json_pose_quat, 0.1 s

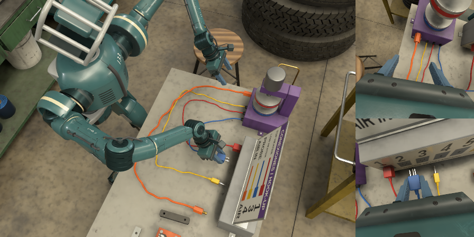R 594 -17 95, 54 7 -84, 12 -99 0, 26. L 461 333 149, 53 7 -84, 14 -99 0, 80. Base. Camera 716 -506 1260, -27 42 -86, 88 47 -4
{"right": {"position": [0.594, -0.017, 0.095], "rotation": [0.018, -0.958, -0.059, -0.281], "gripper": 0.026}, "left": {"position": [0.461, 0.333, 0.149], "rotation": [0.018, -0.958, -0.067, -0.278], "gripper": 0.080}, "base": [0.000, 0.000, 0.000]}

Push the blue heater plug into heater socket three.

{"right": {"position": [0.602, -0.045, 0.075], "rotation": [0.017, -0.958, -0.055, -0.281], "gripper": 0.000}, "left": {"rotation": [0.019, -0.958, -0.067, -0.278]}}
